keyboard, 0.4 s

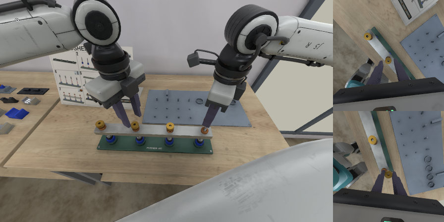R 141 325 236, 1 100 0, 47 -1 88, 27. L -111 310 231, -1 100 0, 54 0 84, 40. Base. Head -20 50. Camera 480, 0 77 64, 100 0 0

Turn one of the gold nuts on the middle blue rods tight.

R> a18 f1 s9 q4 x27
